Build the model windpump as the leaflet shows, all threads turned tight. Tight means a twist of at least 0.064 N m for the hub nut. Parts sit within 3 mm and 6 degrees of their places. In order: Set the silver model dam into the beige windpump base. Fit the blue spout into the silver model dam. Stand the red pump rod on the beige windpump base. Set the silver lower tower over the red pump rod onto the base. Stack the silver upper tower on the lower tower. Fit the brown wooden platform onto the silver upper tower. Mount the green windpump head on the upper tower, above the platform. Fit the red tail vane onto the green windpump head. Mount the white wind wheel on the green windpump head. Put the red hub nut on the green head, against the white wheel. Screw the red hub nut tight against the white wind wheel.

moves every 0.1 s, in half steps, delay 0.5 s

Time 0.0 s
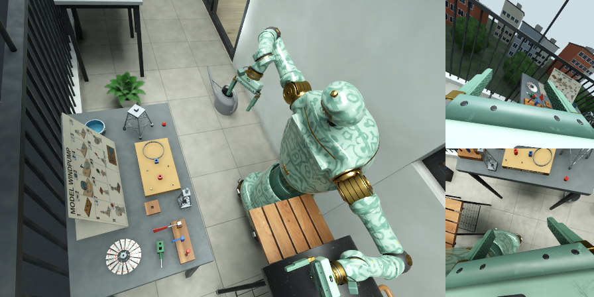C556 R561713447473590466429505570110e597681532 L594705262406513468465470589110e712725290

hold
L493488496
L479470492501498498500
L463448485499498496500
L448430479499498496500
L441420473500496494500
L439414472498494491500
R502498501 L437414472499494489500
L438414470499492487500
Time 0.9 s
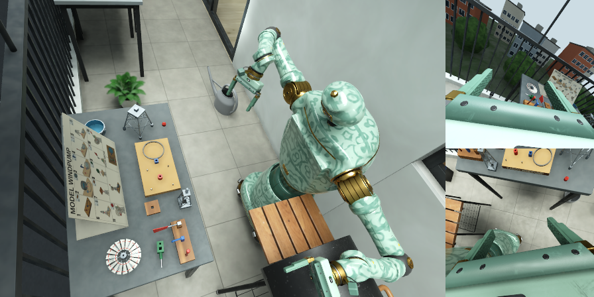C556 R561713447473590466429505570110e597681532 L591701260407514467465470589110e710723287

L439418468501490482500
L439420466500488477500
L449432467501486473500
L463452471503484470500
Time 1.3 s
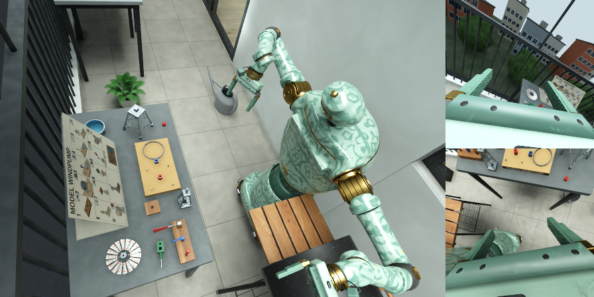C556 R561713446473590466429505570110e597681531 L578683254408519465461473588110e696707275

L484480477504482466500
L503508482506482466500
L526542491509484467500e479484507
L548570499511486470500
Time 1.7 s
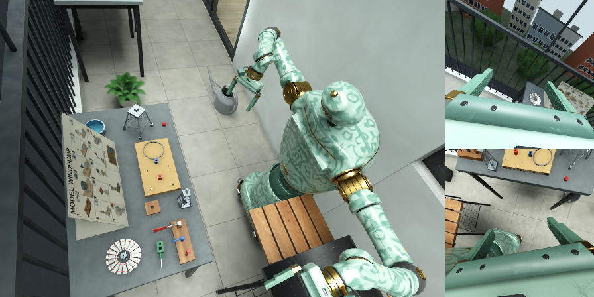C556 R561713446473590466429505570110e597681532 L565666247415533459451479585110e678685270

L562588503510490474500
L566594509509492477500
L568596511507492481500
L565596513506494485500
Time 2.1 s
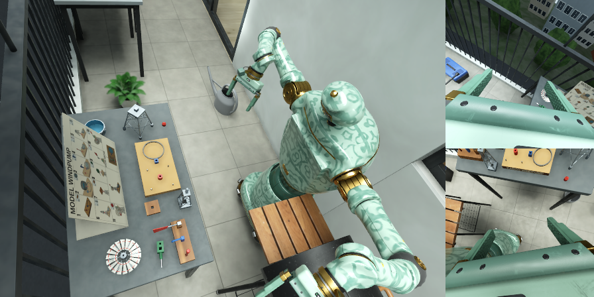C556 R561713447473590466429505570110e597681532 L562664243431554451437489577110e664669273

L566598515507496490500
L566596515507498492500
L564592516505498491500
L560588517504498493500
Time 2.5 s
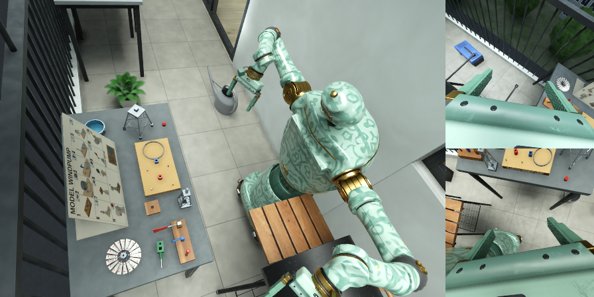C556 R561713447473590466429505570110e597681531 L575683244446568451430497572110e669674272

L550576514504498495500
L538556511e535544510
L523532507502500499500
L510512503
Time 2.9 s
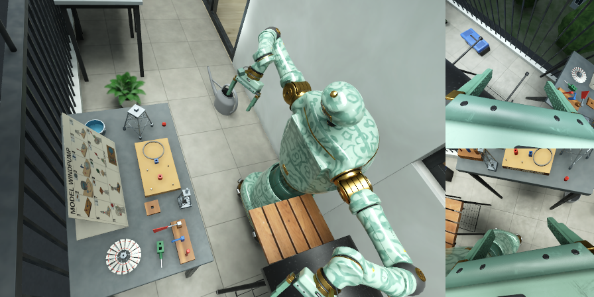C556 R561713446473590466429505570110e597682531 L589704247453574452428499570110e680688270

L502502501
hold
hold
hold
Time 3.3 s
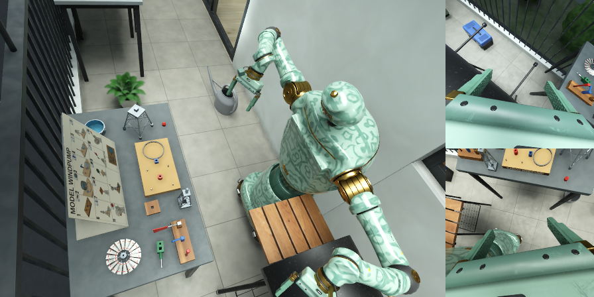C556 R561713446473590466429505570110e597681532 L598718250456576453427500569110e689701272

hold
hold
L502498501
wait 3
R498500501
R491498504498504501500
R479494508495508503500
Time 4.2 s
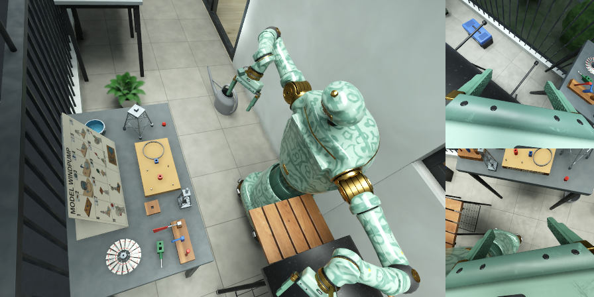C556 R561713447473590466429505570110e597681532 L599719250456577453427500569110e691703272

R464490517494512507500e503520505
R450490523491516508500e505524506
R438490526489520509500e501532504
R429490529488522511500e494538500
R424492532488524511500e490538499
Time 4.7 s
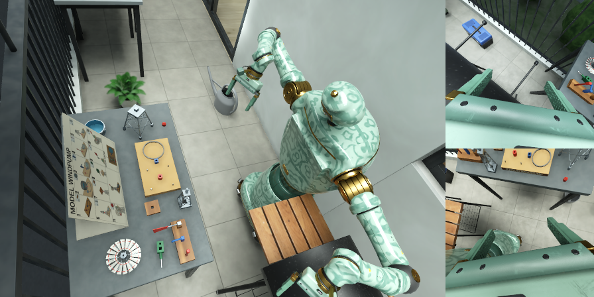C556 R559713447472590466430505572110e597682532 L599719250456577453427500569110e691703272

R420496533490524512500e483538495
R416500530493524510500e475540493
R418504524495522509500e468536487
R422504517497520510500e465534484
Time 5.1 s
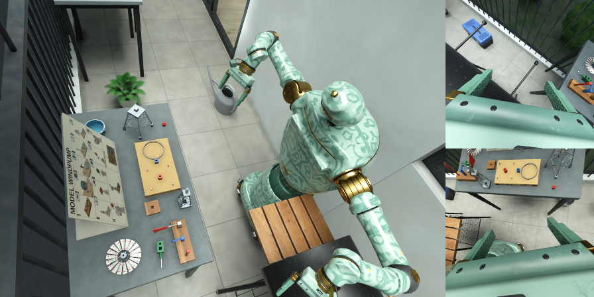C556 R547711452462585464439507579110e598688533 L599719250456577453427500569110e691703272

R426506512499518510500e464524479
R431502507502514509500e464516479
R441500504505512510500e465508477
R450498500505510510500e469502478
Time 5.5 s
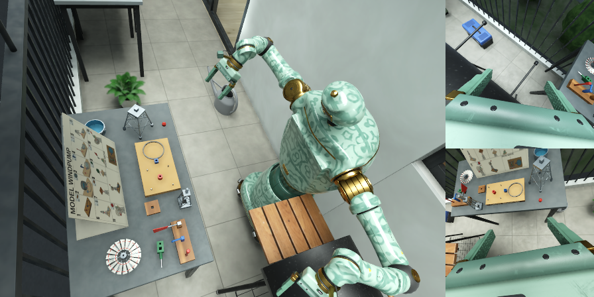C556 R530710458451580466453509588110e594696532 L599718250456577453427500569110e691703272

R461496499506508508500e477498485
R471496500505506506500e482498489
R484498499503504503500e490498493
R494498500501502502500
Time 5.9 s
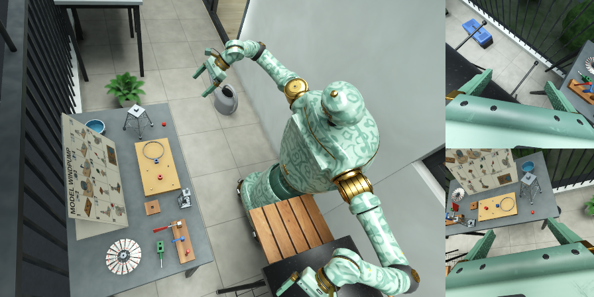C556 R514712460442577472463506593110e586702528 L599719250456577453427500569110e691703272

hold
hold
L492476500500498508500
L480450496499496518500
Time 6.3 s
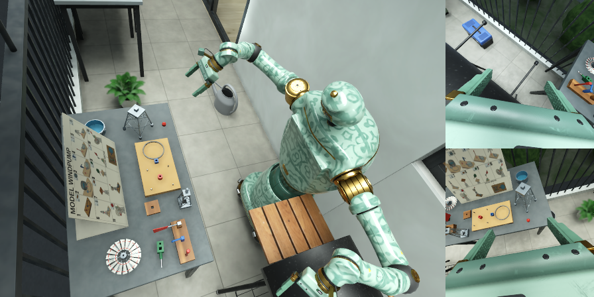C556 R506711460437575478467501595110e581702524 L599719250456577453427500569110e691703272

L468422495497492530500
R502500501 L459400497495492540500
L450378500494494550500
L443360502494496558500
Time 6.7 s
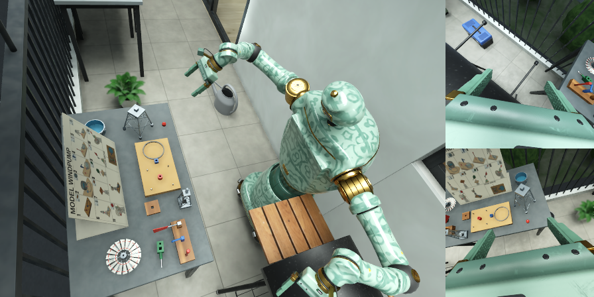C556 R506711460437574479468500595110e580702523 L599718250455576453427499569110e691703272

L444352507494498565500
L449350512491502566500
L456350523489510566500
L463350533487514565500
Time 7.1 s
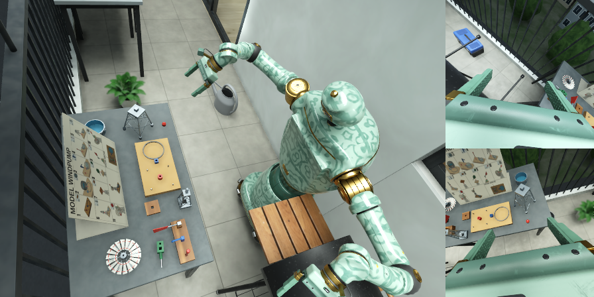C556 R506711460437574479468500595110e580702524 L591700249440562449426483565110e688699271

L472352546486520565500
L481360559484526562500
L492370573481532557500
L498382585477536552500e490494497
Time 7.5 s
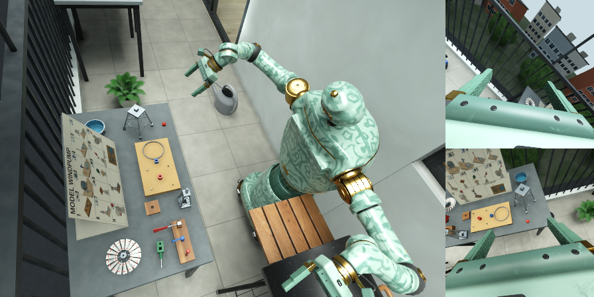C556 R506711460437574479468500595110e580702524 L579668251420526446441454566110e685692271

L507400600474542547500
L513422612470546539500
L520446625464550529500
L522472633461552520500
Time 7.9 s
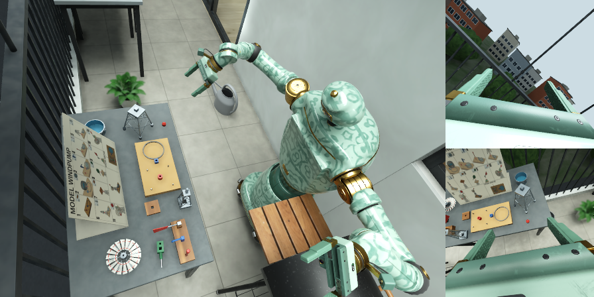C556 R506711460437574479468500595110e580702524 L574637261410481460477442578110e683687271

L520506633456550508500
L518540626453546497500
L516570611452540486500
L512592595453534476500
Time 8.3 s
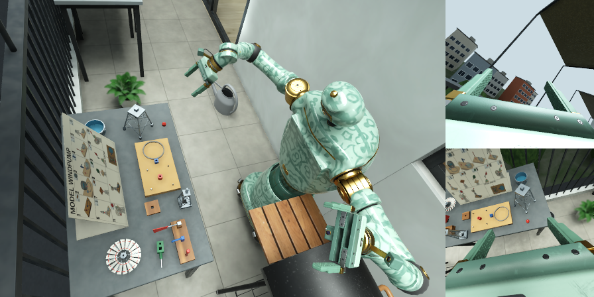C556 R506711460437574479468500595110e580702524 L575617283414448495520459589110e681685270

L504616574452526465500
L496638549452516457500
L493650519456504450500
L492650493461492449500
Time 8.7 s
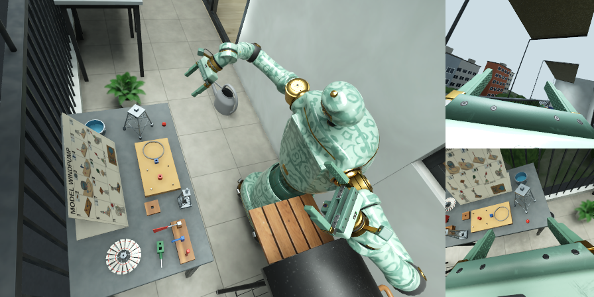C556 R506711460437574479468500595110e580702524 L579621311422452541552488585110e679686270

L490644468463480448500
L492636448467472449500
L497624432473464450500
L500614419478458454500
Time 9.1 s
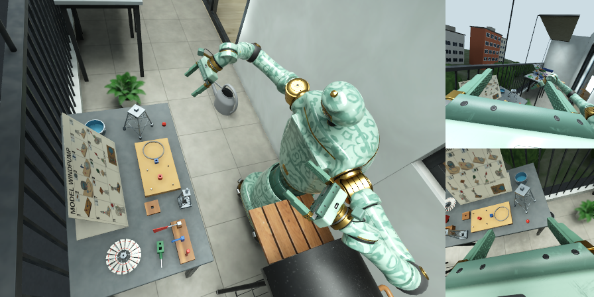C556 R506711460437574479468500595110e580702524 L579647325423491563564500577110e681686270

L507602410483450458500
L514588408486446463500
L520574410490442470500
L523564413495442476500
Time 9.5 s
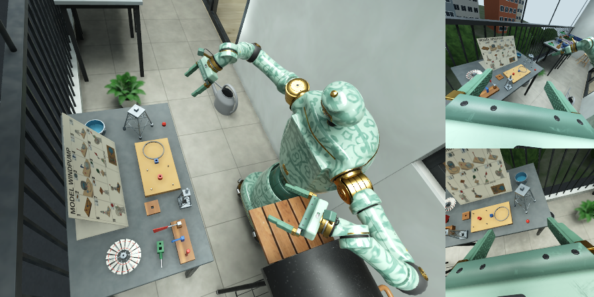C556 R506711460437574479468500595110e580702524 L577678317420536548550497586110e683688270

L524550424497446480500
L524538438498454485500
L522526454497464489500
L518518468498474491500
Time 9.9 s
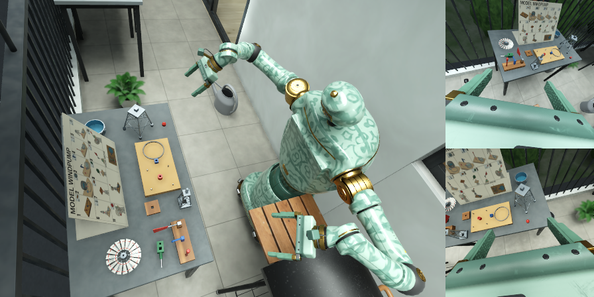C556 R506711460437574479468500595110e580702524 L579699298423563513514497599110e684692270

L511510484499486496500
L504502495
hold
hold
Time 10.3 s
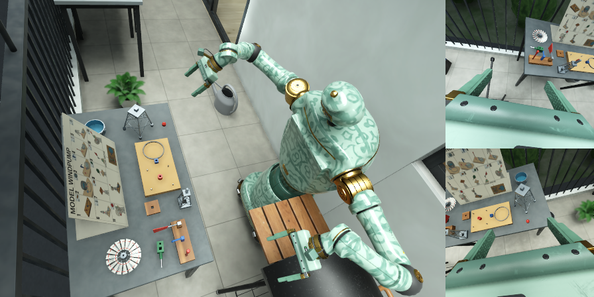C556 R506711460437574479468500595110e580702524 L584709283433573485476498597110e685695270

hold
B501499500
B503497500
B506494500
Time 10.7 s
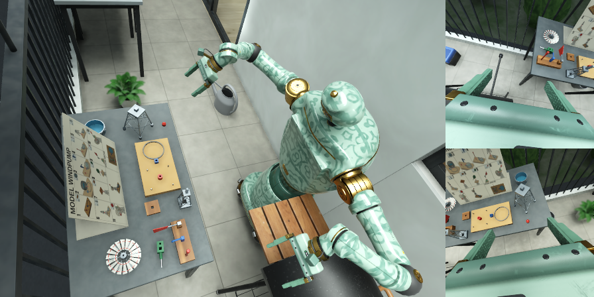C556 R506711460437574479468500595110e580702524 L586711280437574479468500595110e685695270

B509491500
B511489500
B513487501
B515484501
B517482500
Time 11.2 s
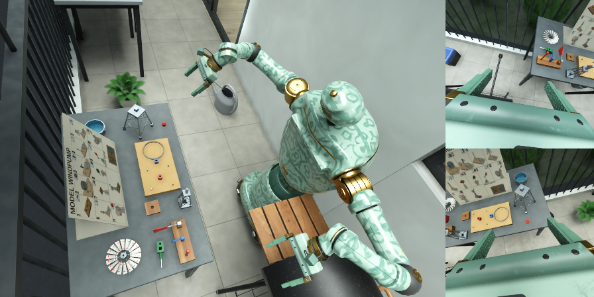C556 R505711460436574479468500595110e580702524 L585711280437574479468500595110e684695271

B519480500
B521478500
B523476501
B524475501
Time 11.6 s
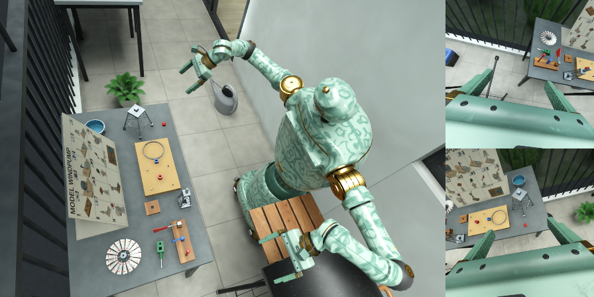C556 R498711463437574479468500595110e574702527 L578711283437574479468500595110e679695274

B525474501
B526473500
B527472500
B528472501
